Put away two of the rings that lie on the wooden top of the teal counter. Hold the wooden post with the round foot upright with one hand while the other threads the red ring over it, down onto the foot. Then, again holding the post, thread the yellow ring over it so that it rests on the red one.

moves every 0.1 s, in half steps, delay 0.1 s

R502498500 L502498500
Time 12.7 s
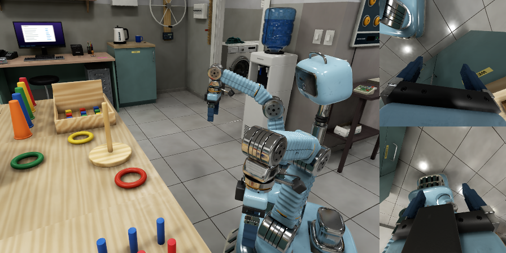C525 R531619543500600500532500595094e600597524 L540619361500600500468500405094e592595411

R502492500 L502492500
R502480500e500484500 L502480500e500484500
R502466500e502466500 L502466500e500466500
R502452500e500456500 L502452500e500456500
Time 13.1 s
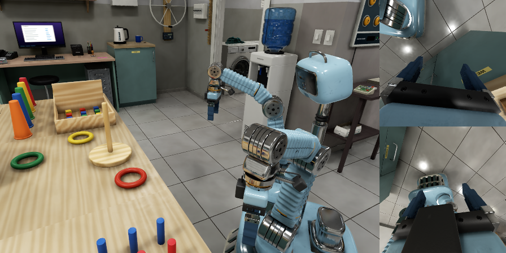C525 R531616542500600500532500595094e599596524 L540617361500600500468500405094e592594411

R502444500e492458498 L502444500e496456496
R502446500e492458498 L502446500e496456496
R502454500e498458500 L502454500e500458500
R502458500e500458500 L502456500e500458500
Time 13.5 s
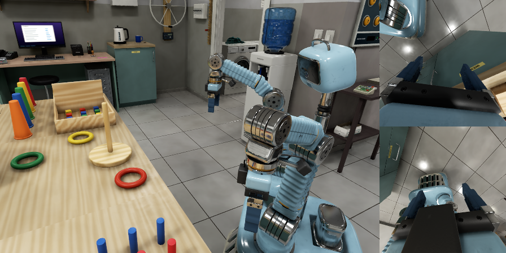C525 R531605542500600500532500595094e599585523 L540605361500600500468500405094e592583410

R502456500e500458500 L502456500e500458500
R500456500e500458500 L500458500e500458500
R502458500e502458500 L500458500e502458502
R502466502e508456502 L502464502e504458504
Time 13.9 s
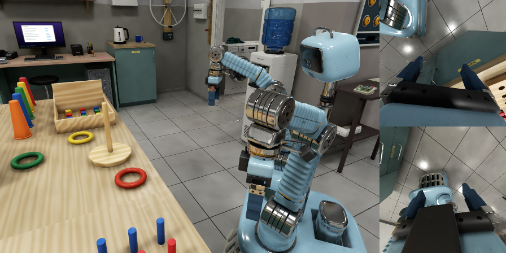C525 R531596542500600500532500595094e599576523 L540597361500600500468500405094e592574410

R502480502e508468502 L504480500e506470506
R502492500
hold
hold
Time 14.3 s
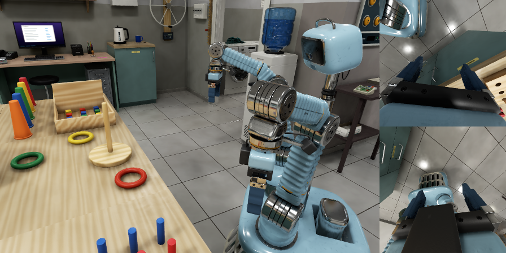C525 R531594542500600500532500595094e600572524 L540595361500600500468500405094e592570411

hold
R493500490494502504460 L494494504496508502460
R481504477486502507460 L488494507492516502460
R468508464477504511460 L481494513490524502460
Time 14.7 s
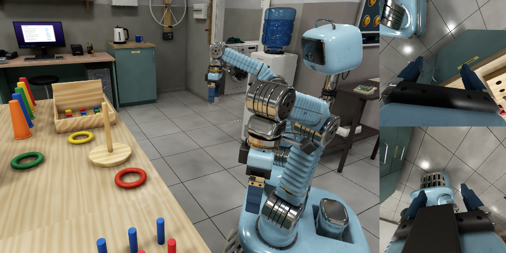C525 R529595540498600495533505594073e599572524 L538594362499600497462497407078e593570411

R458510454473504513469 L477492513488530501472
R453512448469504516500 L473490515486534503500
R451512443467506516500 L471490515484534503500
R451510444465506516500 L471490517484536505500
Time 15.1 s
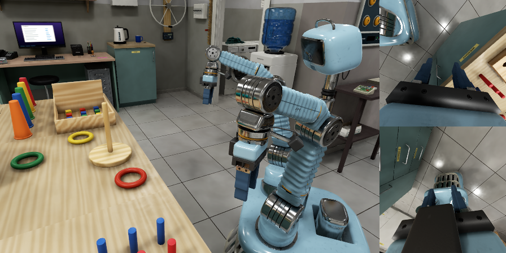C525 R520598530488596475535528590042e598572525 L533593365496599488442488419050e595570411

R449510443465506516500 L471492517486536503500
R449508443465506518500 L471492517486536503500
R449508439465506518500 L469490516484536505500
R451508438467506518500 L469490516484536505500e508502504
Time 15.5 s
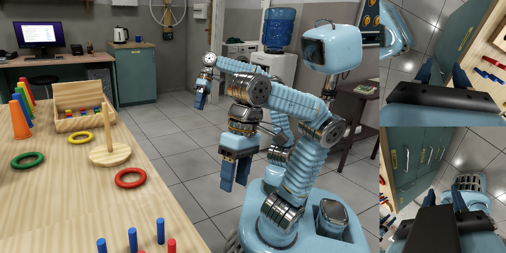C525 R510600519477587456534550580042e597573526 L527592368490597480426480436050e597570411

R451508436467504518500 L469490516484536503500
R451506434465504518500 L469490514484534503500
R451506432465506516500e494500494 L469490516484534505500
R452506428465506516500e493500490 L469490518484536505500
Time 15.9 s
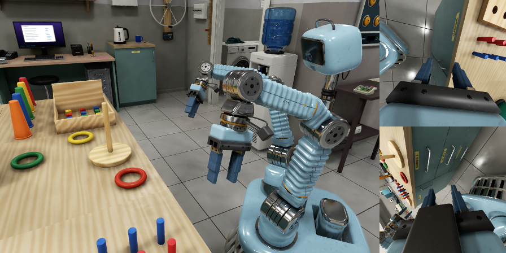C525 R499602506466570438529571564042e597573526 L520591371482594472413471460050e598571411

R452506426467504518500e488502491 L467490520484536505500
R454506424467504518500e486502491 L467490520484534505500
R454506422465504518500 L465490522482534505500
R454506420465504518500 L465488522482534505500
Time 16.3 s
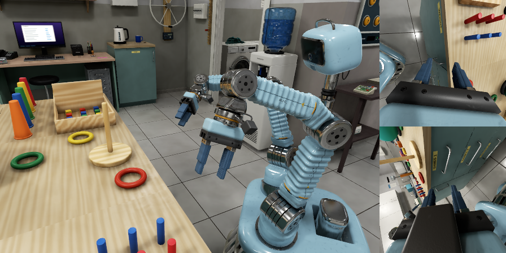C525 R488604488456546423520589541042e593574523 L512589376470589466407465491050e600571410

R454506420467506518500 L463488526482536505500
R454506418467506518500 L463490528482536507500
R454506418467504518500 L463490528484534507500
R456506422467502516500e449518469 L460488532482534507500
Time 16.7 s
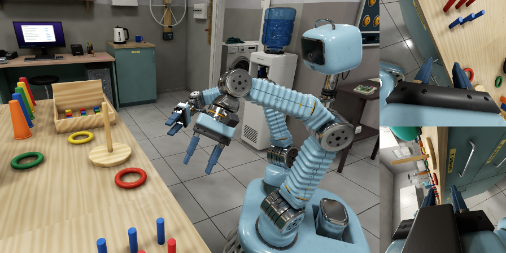C525 R478606471449521416510598519042e585576520 L503587382457583464410462519050e601572407

R462504428469504516500e452520468 L458488534482534507500
R471502442475504513500 L458488534482534507500
R480500463484502509500 L458488536482534507500
R491498482 L456488540482534509500e494500496
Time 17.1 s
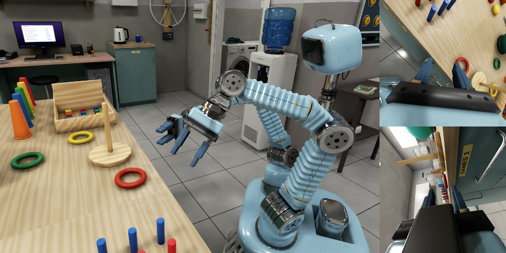C525 R471608459447502415501600501042e577579515 L494586389445576465419462546050e600572405

L456488542482532509500
L456488544480532509500
L454488546479534511500
L452488546481532511500
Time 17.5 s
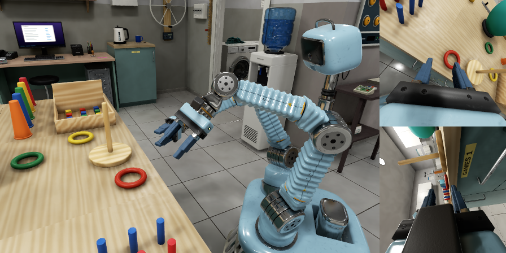C525 R470608458447501415501600500042e577580514 L485584396434569469433466566050e599572404

L452486548481532511500
L449486550479532513500
L451486552479532513500
L451486552479532513500
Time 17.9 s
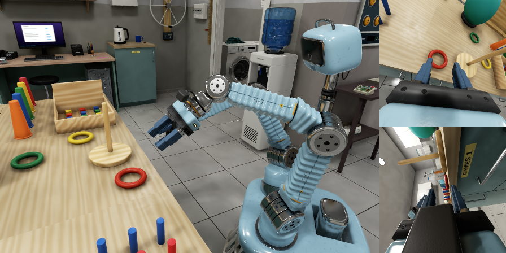C525 R470608458447501415501600500042e577580514 L474582406423559476453472584050e594572401

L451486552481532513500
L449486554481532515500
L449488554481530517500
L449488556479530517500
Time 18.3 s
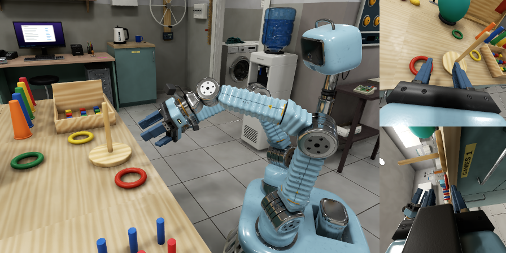C525 R470608458447501415501600500042e577580514 L462580419412547489479483596050e586572398

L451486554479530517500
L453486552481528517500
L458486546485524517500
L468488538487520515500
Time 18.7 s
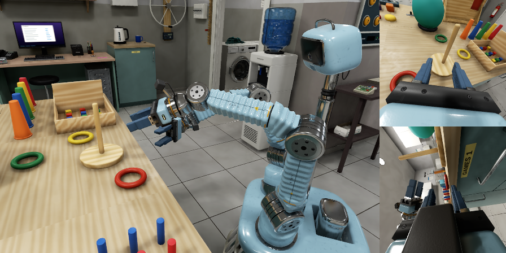C525 R470608458447501415501600500042e577580514 L452578429407536501499495600050e578572396

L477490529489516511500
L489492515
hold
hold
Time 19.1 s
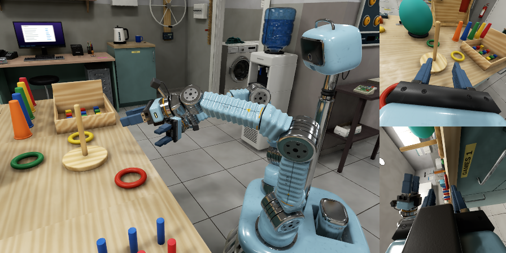C525 R470608458447501415501600500042e577580514 L448577433405531506506500600050e575573395

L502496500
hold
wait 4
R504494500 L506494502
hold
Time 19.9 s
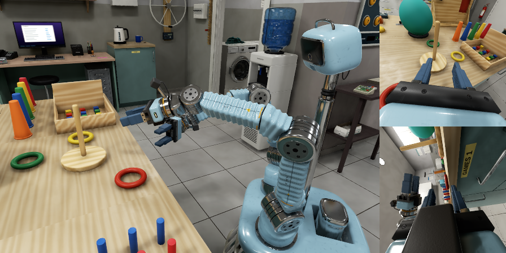C525 R470608458447501415501600500042e577580514 L448577433405531506506500600050e575573395

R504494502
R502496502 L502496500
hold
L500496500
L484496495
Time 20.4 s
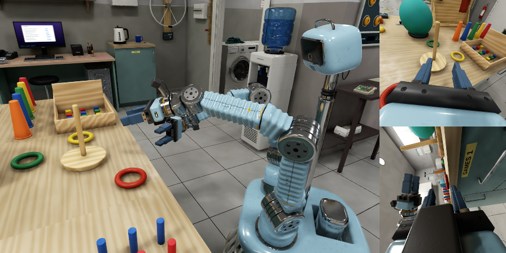C525 R471607458447501415501600500042e577580515 L448577433405531506506500600050e575573395

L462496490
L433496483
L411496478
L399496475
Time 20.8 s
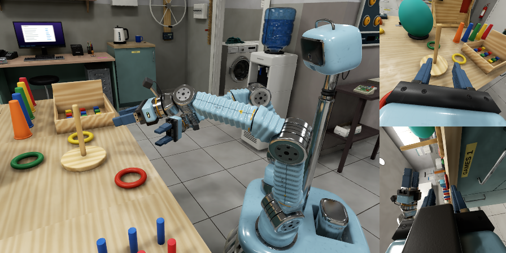C525 R471607458447501415500600500042e577580515 L440576431405531506506500600050e567575394

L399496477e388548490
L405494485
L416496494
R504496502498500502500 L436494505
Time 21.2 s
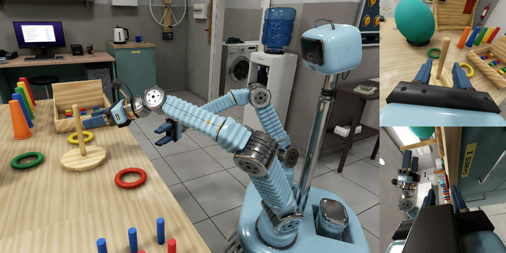C525 R470607458447501415501600500042e577579515 L417577426406532506506500600050e539586393

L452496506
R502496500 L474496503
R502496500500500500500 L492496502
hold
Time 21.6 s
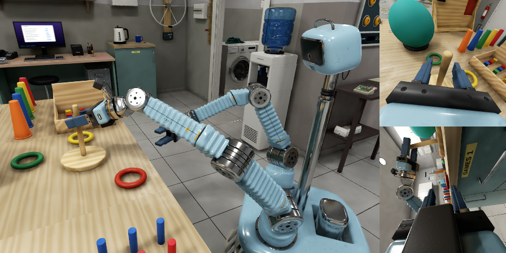C525 R471607458447500415500600500042e577580515 L408577427405532506506500600050e532591397

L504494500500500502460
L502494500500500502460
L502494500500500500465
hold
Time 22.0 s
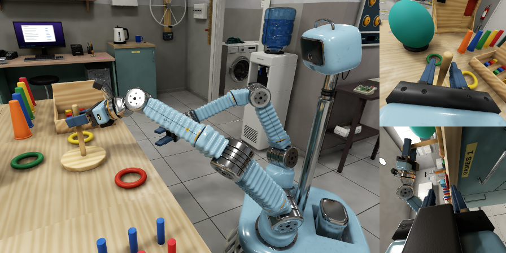C525 R471607458447500415500600500042e577579515 L408576426405531506506500600029e532591397

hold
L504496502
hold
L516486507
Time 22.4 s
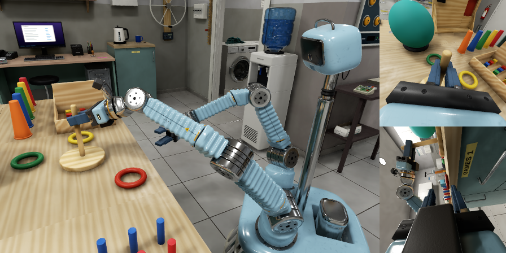C525 R471607458447500415500600500042e577580515 L408576426405531506506500600017e532591397

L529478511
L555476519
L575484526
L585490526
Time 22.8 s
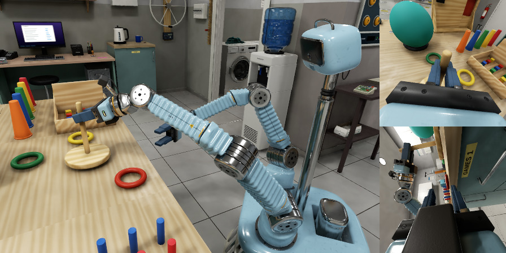C525 R471607458447500415500600500042e577579515 L415574429405531506506500600017e541585395

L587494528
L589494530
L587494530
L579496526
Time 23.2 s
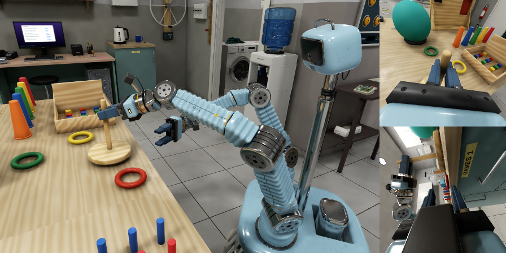C525 R471607458447500415500600500042e577580515 L431574434405531506506500600017e554579394

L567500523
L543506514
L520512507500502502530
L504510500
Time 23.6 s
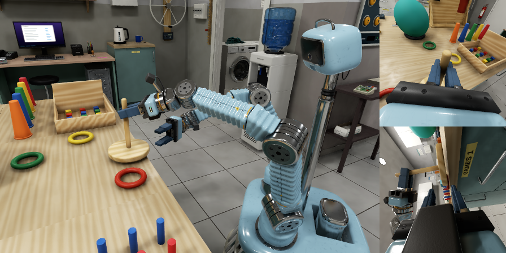C525 R471607458447500415500600500042e577580515 L444575439405531506506500600017e566575394

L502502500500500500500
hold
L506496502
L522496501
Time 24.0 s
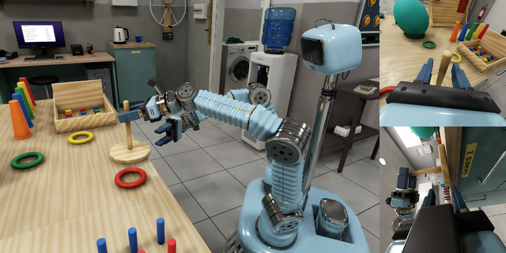C525 R471607458447500415500600500042e577580515 L444577439405531507507500600047e568574394

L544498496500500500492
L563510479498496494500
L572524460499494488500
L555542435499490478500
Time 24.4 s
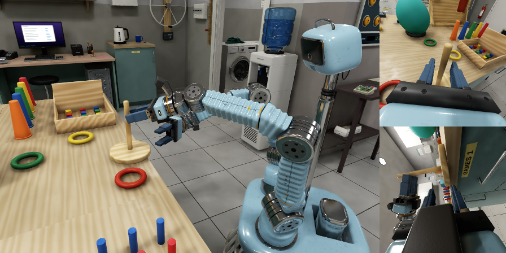C525 R471607458447500415500600500042e577580515 L454579436406533505505500600039e581572396

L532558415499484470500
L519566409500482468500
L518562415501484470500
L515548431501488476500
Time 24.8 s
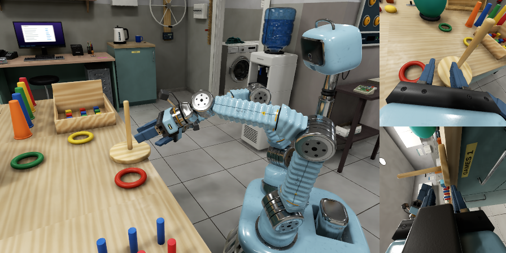C525 R471607458447500415500600500042e577580515 L460589421413549497496500600039e586572395

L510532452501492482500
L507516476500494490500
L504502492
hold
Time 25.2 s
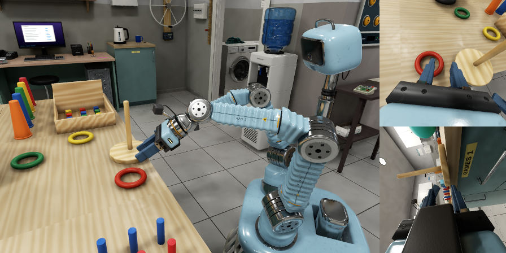C525 R471607458447500415500600500042e577580515 L462597410420560492490500599039e586572394

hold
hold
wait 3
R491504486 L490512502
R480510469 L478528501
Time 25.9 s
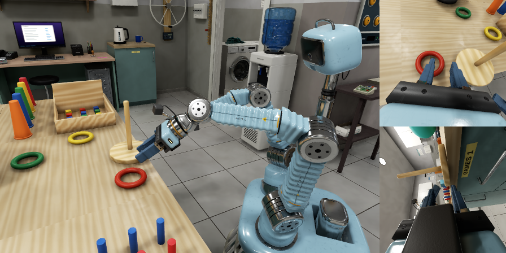C525 R471607458447500415500600500042e577580515 L463597410420560491489500599039e586572394

R470514454 L468542498
R468512452 L468544500
R474506459 L474538501
R483500471 L484528501
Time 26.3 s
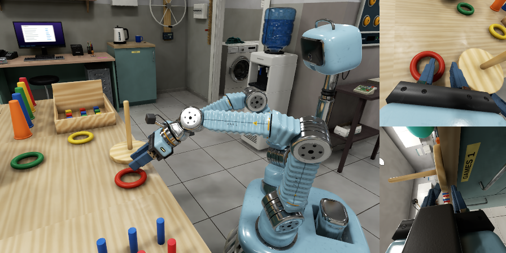C525 R464611448447500415500600500042e570584508 L456607410421560491489500599039e579573394

R495494486 L496510502
R500496496 L500502502
hold
R502496502500502500468 L502496500500500500471
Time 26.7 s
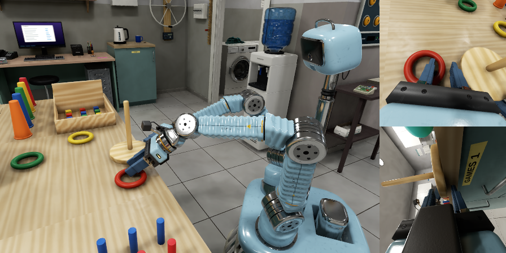C525 R462611445447500415500600500042e569585507 L454610410420560491489500599039e578573394

R502496502
hold
hold
hold
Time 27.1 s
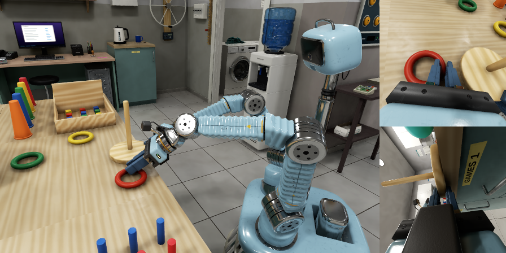C525 R462611445446500416500600500018e569585507 L454610410421560491489500599017e578573394

hold
L502494502500500500493
L502476504
L502452508500502500500
L501424514500504500500
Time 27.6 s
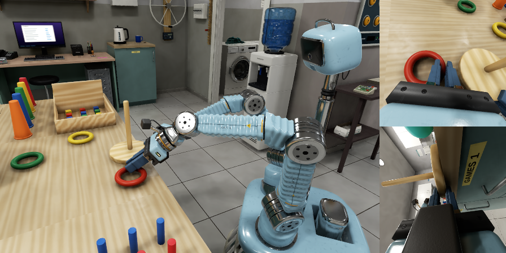C525 R462611445446500416500600500018e569585507 L454605410421560492490500599016e578573393

L501406518498506500500
R502496500500500500500 L501394526498510500500
L501390528500514502500
L501390530500514502500
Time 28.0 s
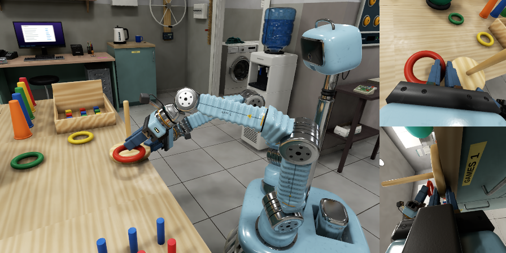C525 R462611445446500416500600500018e569585507 L454585415420561497497500600016e573574393

L500392532500514502500
L498394540500514502500
L496400548500514502500
L491416566500512500500
